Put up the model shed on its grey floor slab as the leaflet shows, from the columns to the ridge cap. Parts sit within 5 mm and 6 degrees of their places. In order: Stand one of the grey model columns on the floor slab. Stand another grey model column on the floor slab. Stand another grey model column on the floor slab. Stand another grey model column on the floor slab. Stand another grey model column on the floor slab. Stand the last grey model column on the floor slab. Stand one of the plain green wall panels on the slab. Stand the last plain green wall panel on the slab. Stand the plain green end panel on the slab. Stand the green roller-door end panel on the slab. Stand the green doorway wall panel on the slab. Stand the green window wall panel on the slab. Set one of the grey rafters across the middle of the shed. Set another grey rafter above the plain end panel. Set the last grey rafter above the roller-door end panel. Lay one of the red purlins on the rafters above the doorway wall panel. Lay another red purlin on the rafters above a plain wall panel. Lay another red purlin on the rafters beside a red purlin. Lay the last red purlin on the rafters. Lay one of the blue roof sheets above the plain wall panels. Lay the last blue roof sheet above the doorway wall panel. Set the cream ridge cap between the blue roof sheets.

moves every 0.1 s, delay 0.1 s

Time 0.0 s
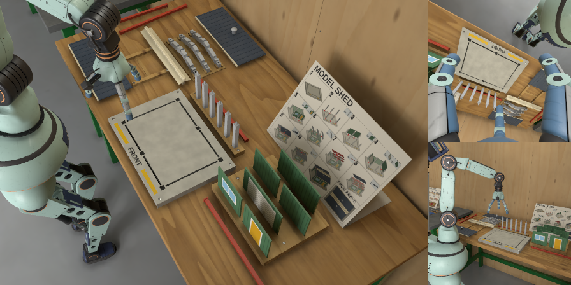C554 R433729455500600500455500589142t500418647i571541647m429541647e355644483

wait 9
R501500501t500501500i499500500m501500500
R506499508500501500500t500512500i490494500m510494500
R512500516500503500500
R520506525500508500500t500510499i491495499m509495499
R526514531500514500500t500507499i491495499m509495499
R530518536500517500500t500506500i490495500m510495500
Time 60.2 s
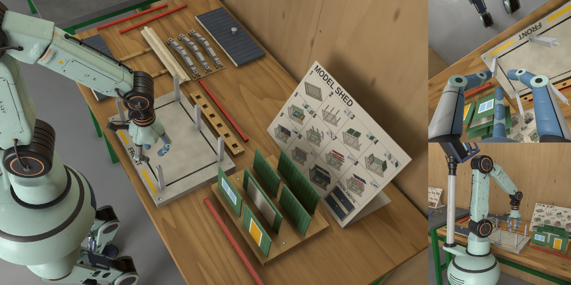C554 R455759426501600501550499586033t500476647i521512646m479512647e387643418

B501461502
B501462501
B501462501
B501464502
R500500501 B501464502
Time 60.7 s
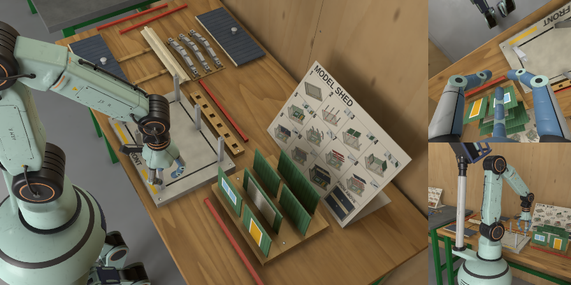C554 R466759408501600501550499587033t500476647i521512646m479512647e397643400

B500466502
B500468502
B501469501
B501470501
B501472501
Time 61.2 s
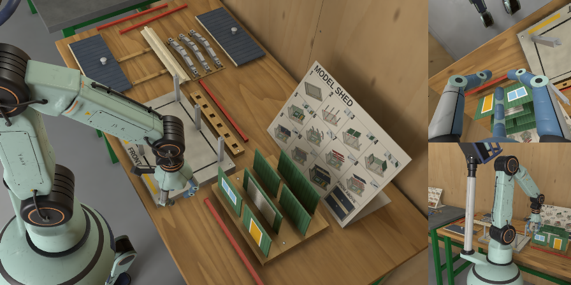C554 R474759393501600501549499587033t500476647i521512646m479512647e406643384

B500475502
B500477501
B500479501
B501481501
B501484501
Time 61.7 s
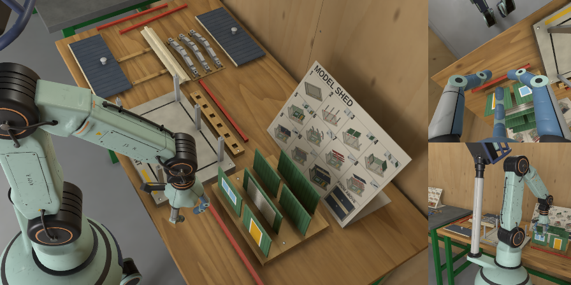C554 R481759382501600501549499587033t500476647i521512646m479512647e413643373

B500486501
B500489500
B500491500
B500494500
B500497500
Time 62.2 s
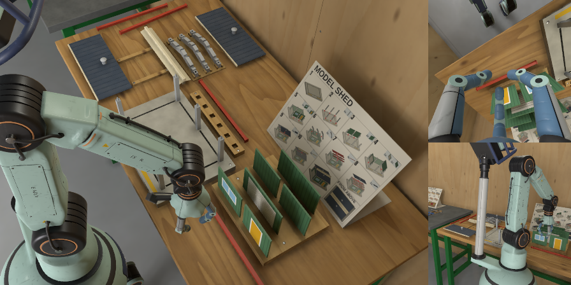C554 R485759376501600501549499587033t500476647i521512646m479512647e416643366

hold
hold
hold
hold
R508497502500499500500t500499500i501500500
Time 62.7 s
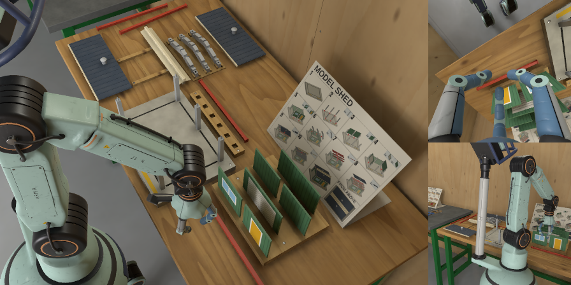C554 R485759375501600501549499587033t500476647i521512646m479512647e417643366

R517494505500498500500
R529496509500495500500
R538500512500492499500
R545504514500491499500
R547505515501490499500
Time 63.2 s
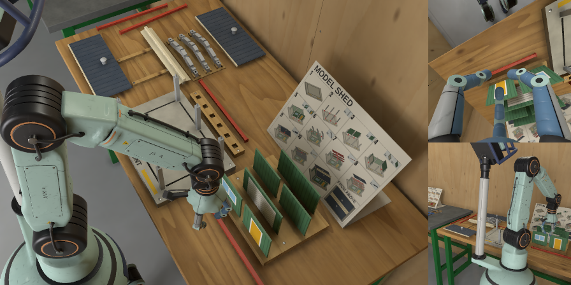C554 R497757379501600501542499591034t500475647i522512646m479512647e427645367

R548506515501489499500
R548506515500489499500
R549507515500489498500
R548506515501489498500
R548506514501489498500
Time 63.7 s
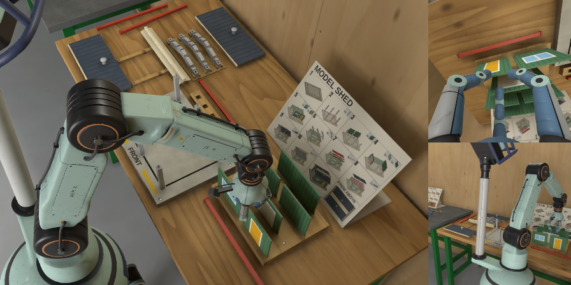C554 R523761387501600501523499597034t500475647i522512647m479512647e450652372

R548506514500490498500
R546507514500490498500
R543508513500491498500
R535509511501494499500
R526510508
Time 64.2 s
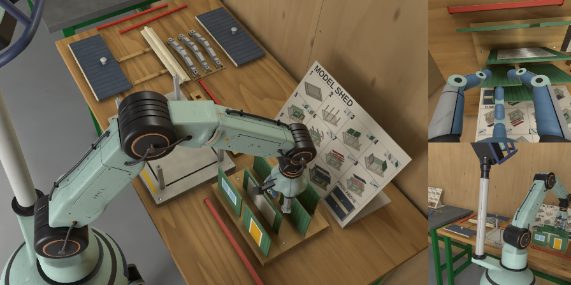C554 R548764395503600502504498600034t500475647i522512647m479512647e470665377

R514510504
R505509502500500499500
hold
R500502500500500499500
hold
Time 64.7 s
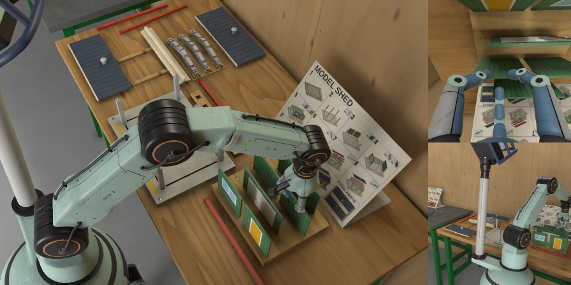C554 R555769397503600502502497600034t500475647i522512647m479512647e476672378

hold
hold
R500506500
R500514501500499500500
R501521501
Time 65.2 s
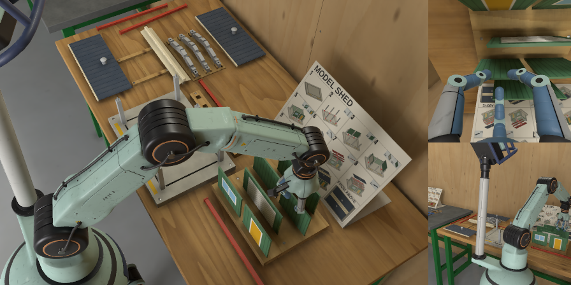C554 R555771397503600503502497600034t500475647i522512647m479512647e476672378

R501524500
R500520500
R499513500
R499506500
hold
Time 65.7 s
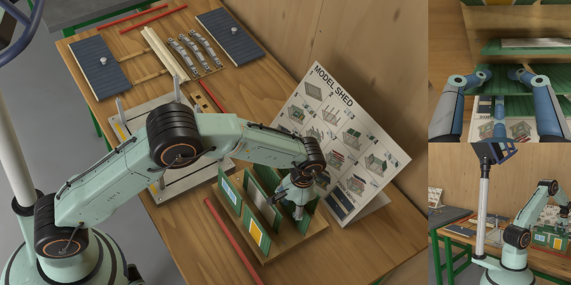C554 R555780397503600503501497600034t500475647i522512647m479512647e480675379

hold
Rt500505500i496498500m505497500
hold
Rt500505500i496498500m505497500
Rt500505500i496498500m505497500
Rt500505500i496498500m505497500
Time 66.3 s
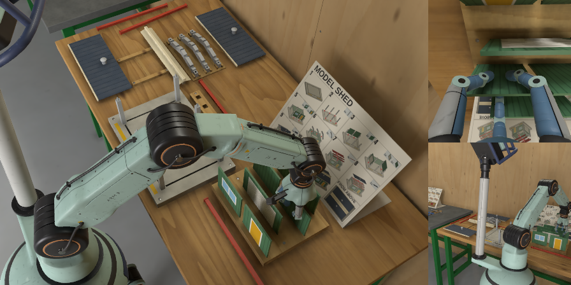C554 R555780397503600503501497600024t500480647i518510647m484509647e480675379

Rt500505500i496498500m505497500
Rt500505500i496498500m505497500
Rt500505500i496498500m505497500
Rt500505500i495497500m506497499
Rt500500499i495497500m501499499
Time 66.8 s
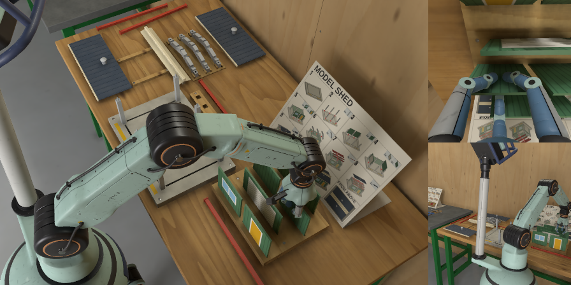C554 R555780397503600503501497600010t500488647i512507647m490506648e480675379

Rt500499499i495497499
Ri494497499
Ri494497499
Ri496499499m503499499
Rt500507497i490496494m512494494
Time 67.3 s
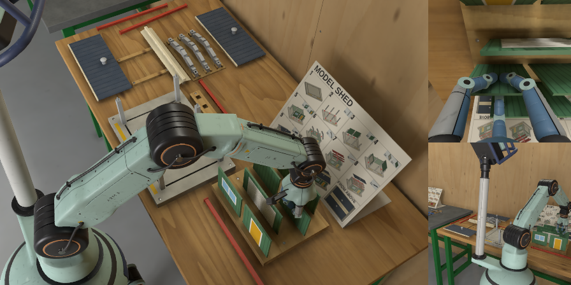C554 R555780397503600503501497600007t500487646i508503647m488506648e480675379

Rt500514493i482491487m521489487
Rt500518490i477488481m526486481
Rt500515491i478490483
R500499500t500515491m526486481
R500493500
R500485500i478491484
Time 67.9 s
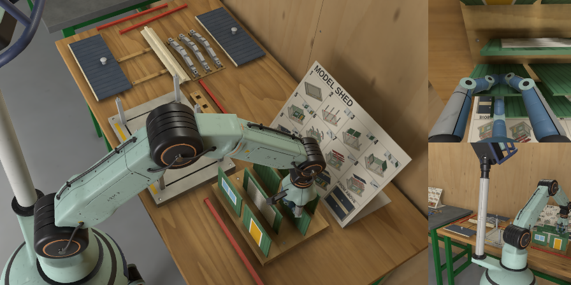C554 R555780397503600503501497600001t500491645i506501645m490505647e480675379

R500477500
R500471500
R500462500
R500454500
R499452500
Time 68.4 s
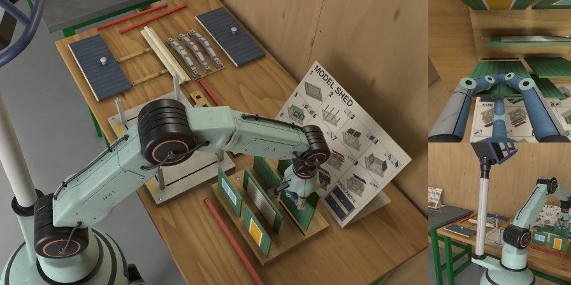C554 R556766398504600503501497600001t500491645i506501645m490505647e475671378

R499453501
R496460506i478492485
R491470512
R485482519
R479491525
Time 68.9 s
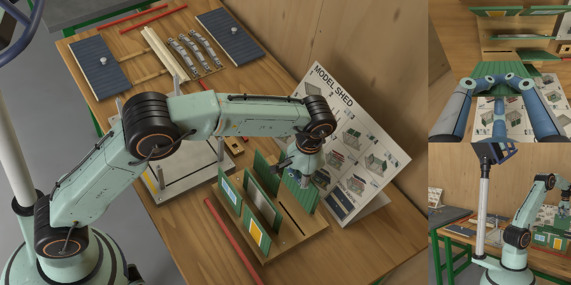C554 R554744400503600503501497600001t500491645i506501645m490505647e469665378

R474503531
R471511536
R469516539i477493485
R468517539
R468517538
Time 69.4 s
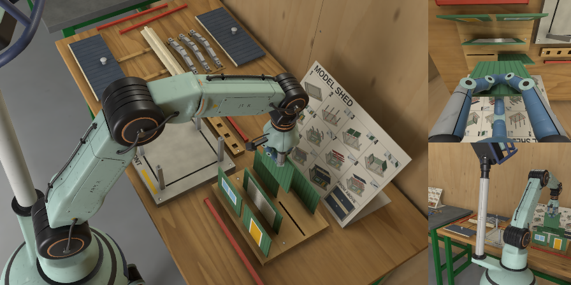C554 R539746417504600502501498600001t500492645i506501645m490505647e460660383

R468516539
R468516539
R468517539
R468518539
R468517539t500514492i477494485
